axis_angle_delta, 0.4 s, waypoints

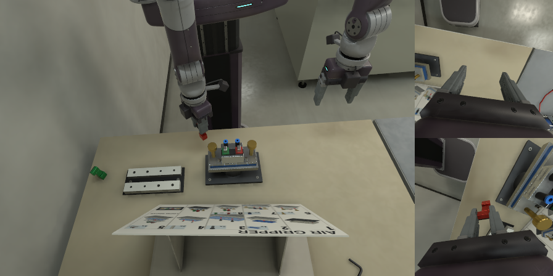R 350 -105 116, 0 0 -100, 89 46 0, 26. L 386 279 192, 1 0 -100, 12 99 0, 76. Base. Camera 837 -75 719, -59 -2 -81, 11 99 -10

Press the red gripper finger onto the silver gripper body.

right position: 7.5 6.6 9.8; rotation: -0.01 0.01 -1.00 23.2; gripper: 0.0
left position: 0.0 0.0 0.0
base: 0.0 0.0 0.0
